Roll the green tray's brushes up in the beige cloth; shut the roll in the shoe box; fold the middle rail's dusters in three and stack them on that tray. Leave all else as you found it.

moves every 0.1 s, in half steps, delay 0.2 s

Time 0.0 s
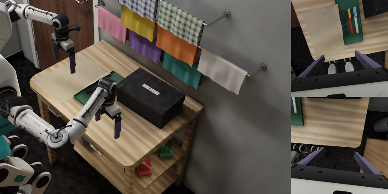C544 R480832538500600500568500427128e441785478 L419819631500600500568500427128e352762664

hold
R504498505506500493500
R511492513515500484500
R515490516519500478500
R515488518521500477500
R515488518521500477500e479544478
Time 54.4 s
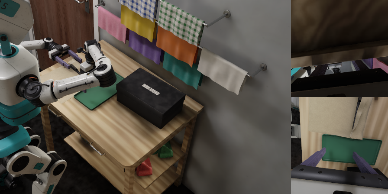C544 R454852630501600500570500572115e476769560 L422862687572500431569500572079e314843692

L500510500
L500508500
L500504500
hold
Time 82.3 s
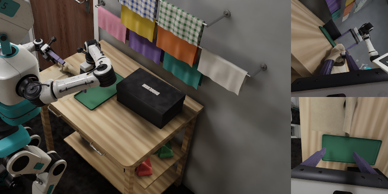C544 R454852630500600500570500572115e476769560 L410856675572500431467412466047e300854678

L493504492524502474500
L493506492524500474500
L493506492524500474500
L493506492524502474500
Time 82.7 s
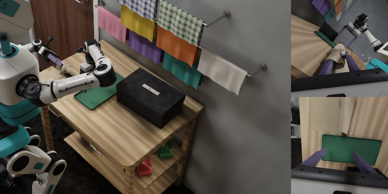C544 R454852630500600500570500572115e476769560 L408858673572500430452428451047e299856675

L493506492527502475500
L493508494527500475500
L493508494526500473500
L493510494524500474500
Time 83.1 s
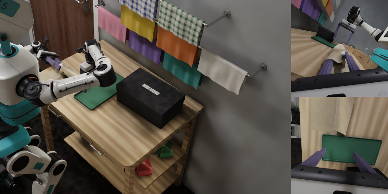C544 R454852630500600500570500572115e476769560 L407859672571500430440448439047e299857672

L496510495527500475500
L496510495527500475500
L496510495527500475500e497504493
L496512495526500473500e497504493
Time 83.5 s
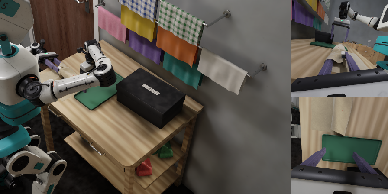C544 R454852630500600500570500572115e476769560 L406861670571500430433472431047e299859670

L497512497526500473500
L497510497520500480500
L497506497511500489500
L497502497504500499511
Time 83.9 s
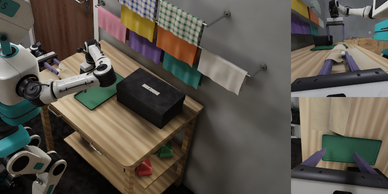C544 R454852630500600499570500572115e476769560 L405864670571499430430497429047e299860668

L495500493
L495500493
hold
hold
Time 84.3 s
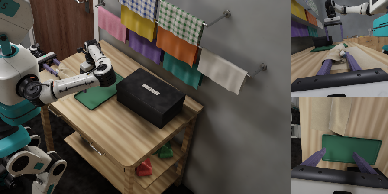C544 R454852630501600500570500572115e476769560 L404864668571500430430499429058e298860667

hold
hold
hold
hold
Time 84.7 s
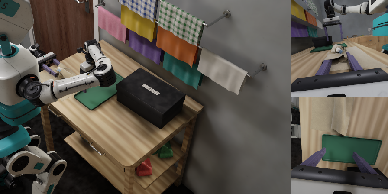C544 R454852630501600500570500572115e476769560 L404864668571500430430500429058e298860667

hold
hold
hold
hold
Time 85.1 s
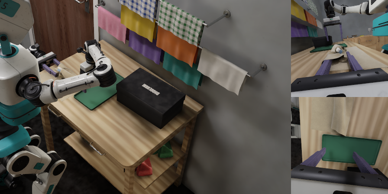C544 R454852630501600500570500572115e476769560 L404864668571500430430500429058e298860667

hold
hold
hold
R477500519
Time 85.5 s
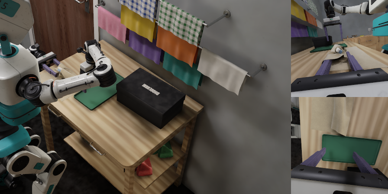C544 R454852630501600500570500572115e476769560 L404864668571500430430500429058e298860667

R452498537501500502497e487488550
R442498545
R444498545
R444500545 L500500500
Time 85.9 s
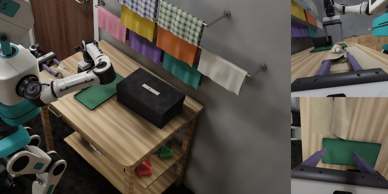C544 R448851635500600499570500572113e474767569 L404864668571500430430500429058e298860667

R445498546502500499496
R444498545e472492557
R444498545e470492556
R444498545501500502500e469496554
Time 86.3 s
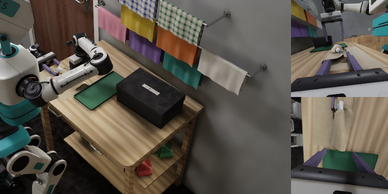C544 R436851645500600500570500572108e469767582 L404864668571500430430500429058e298860667

R444498545501500502496e468500552
R446498544e464500552
R446498544
R444498545
